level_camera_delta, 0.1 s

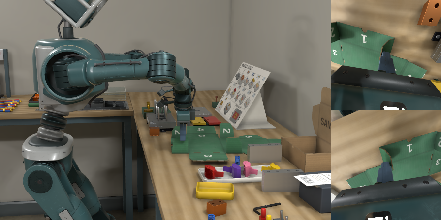R 66 470 1669, 0 98 20, 0 -20 98, 0. L 65 469 1872, 1 98 -19, 0 19 98, 0. Base. Camera 1386, 0 21 98, 100 0 0

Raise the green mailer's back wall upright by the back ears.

R523479475490501491501 L526477529509499491500 B500500500
